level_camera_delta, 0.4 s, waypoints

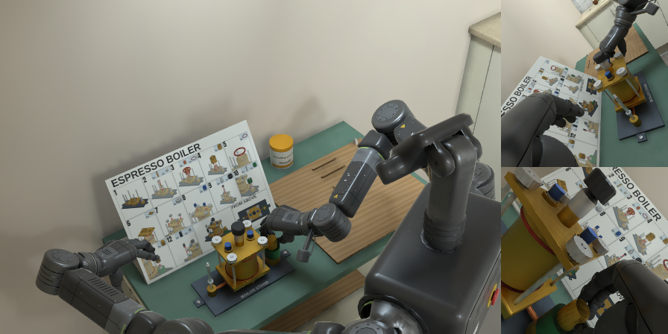R -6 1197 1066, -22 93 29, -83 -33 44, 11, tips 11 35 122, 21 66 125, 6 57 121, -10 43 56, -22 42 51. L -317 1072 859, 18 96 21, -61 28 -74, 96, tips 15 12 123, 21 -106 124, 4 -106 125, -13 -107 122, -28 -104 102. Base. Camera 1281, -4 66 75, 100 6 0

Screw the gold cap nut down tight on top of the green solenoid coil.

R499497498499494501502t500498500i500501500m499501499r500500500l501500500 L499500499500500500500 B500500501
